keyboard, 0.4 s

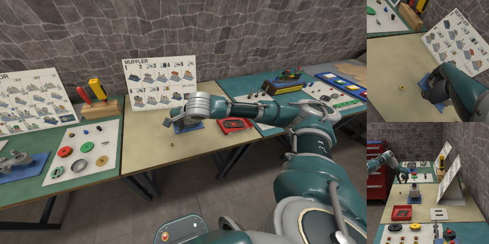R -27 441 356, 0 100 0, -57 0 82, 11, tips 15 29 124, 16 65 126, 7 43 74, -10 41 66, -21 40 59. Base. Head -16 49. Camera 547, 0 75 66, 100 0 0

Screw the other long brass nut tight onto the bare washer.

> a19 f20 s23 q16 x1
